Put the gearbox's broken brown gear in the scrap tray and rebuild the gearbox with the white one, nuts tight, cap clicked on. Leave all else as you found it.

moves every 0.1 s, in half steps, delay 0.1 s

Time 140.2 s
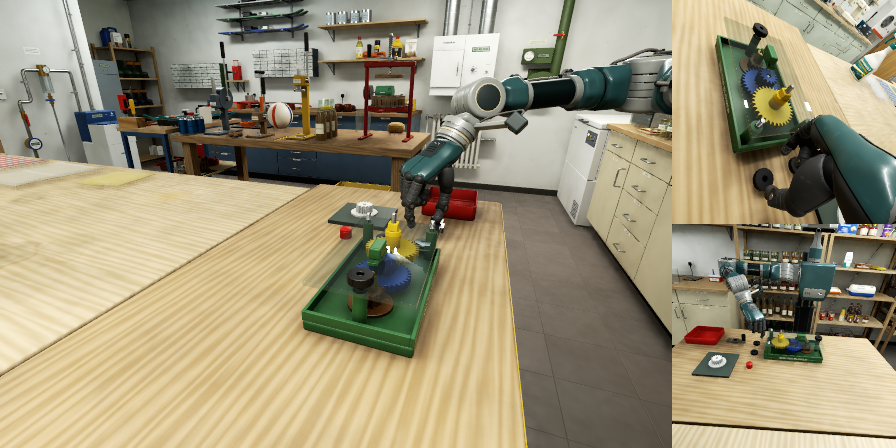C521 R538549400500600500407500464027t515518624i515576626m506544574r490540564l478539559e641495419

R475446455499570498500e464460506
R472452450500572500500l501500500e441448506
R468458442500572500500e416442504
R466464437498572501500
R463470431498576501500
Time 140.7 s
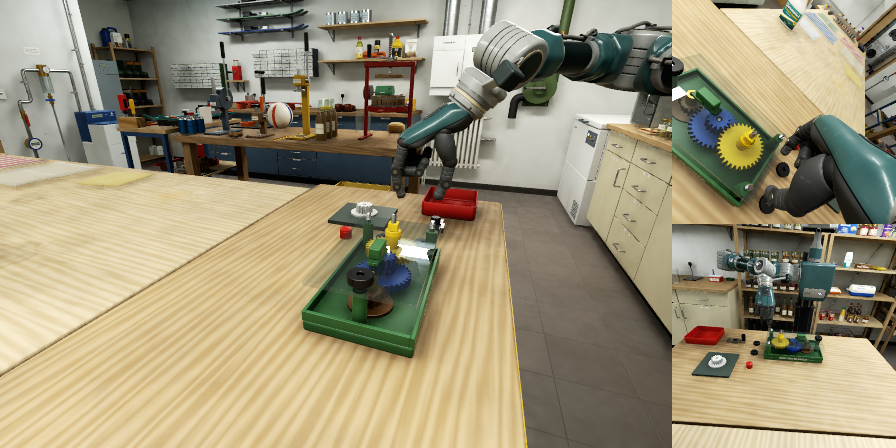C521 R531534388500600500404500529027t516518624i515576626m506544574r490540566l479539560e627484420

R459476426500584500500
R453482419500588500500e328420433
R449488410500594500500e323432407
R448496407500598500500e331456389
R448508402499602498500e352452362
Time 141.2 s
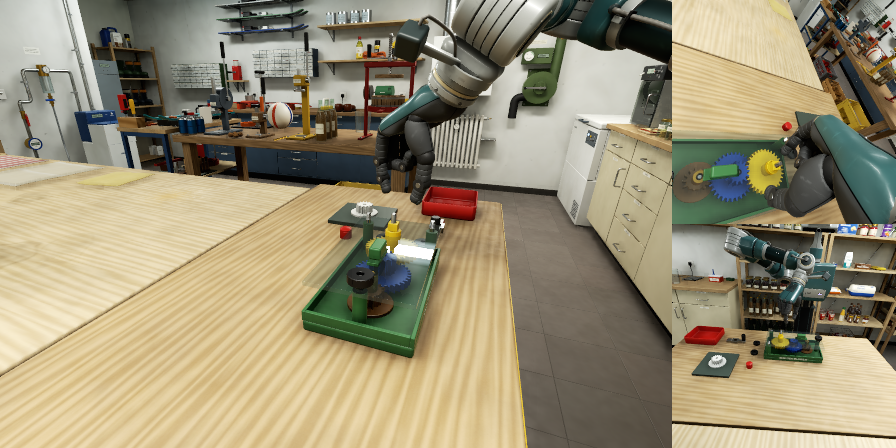C521 R519528368500600500454500589027t516518624i515576626m506544574r490540566l479539560e585463406

R451516405499604498500e381450346
R455520417501604502500e404486367
R463528433501596502500e421530408
R478536456500574500500e443542443
R487534476500550500500e469524461
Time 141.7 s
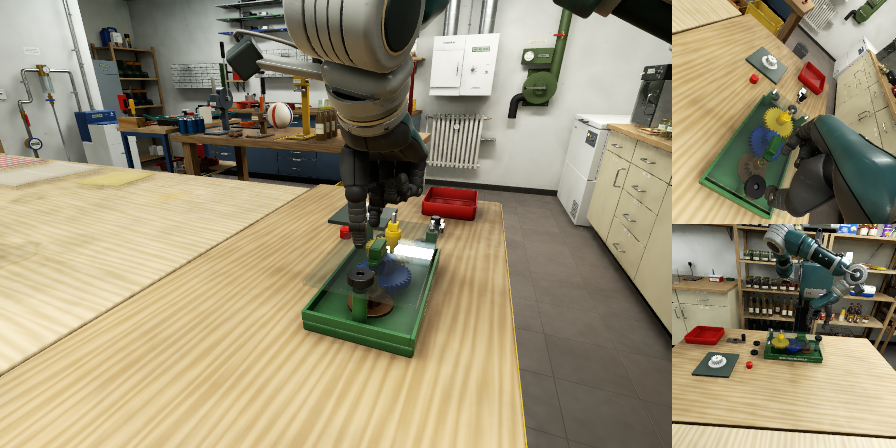C521 R506533345500600500545500589027t516518624i515576626m506544574r490540566l479539560e553458372

R497518490498524501500e486506479
R501502496
hold
hold
hold
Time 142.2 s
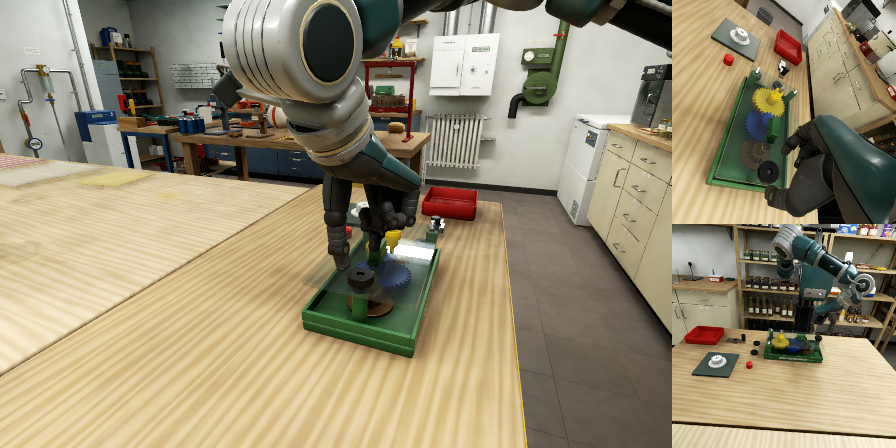C521 R504537342500600499565500576027t516518624i515576626m506544574r490540566l479539560e549461366

hold
R501500498
hold
R499500498
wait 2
R503518497
R505534496t500503500i500496500e491508488
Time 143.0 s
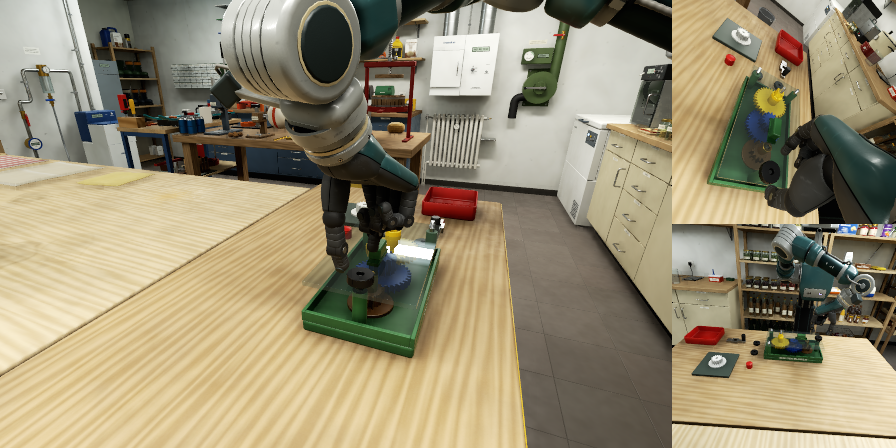C521 R504538342500600499564501577027t516518624i515576626m506544574r490540566l479539560e549461366

R503536497t500505500i500494500e491504484
R501528496e492506488
R501516498t499504500i499494500
Rt499504500i499494500
Rt500504500i500496500
